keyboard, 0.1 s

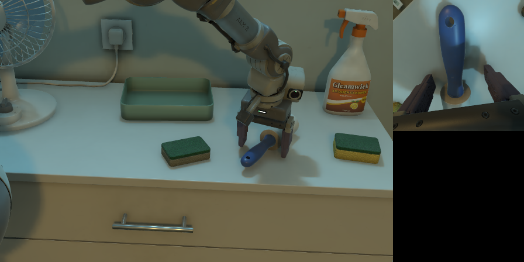R 167 535 876, 7 99 15, -91 0 42, 87. Camera 557, 2 50 87, 100 -3 0

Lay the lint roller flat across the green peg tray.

> z7
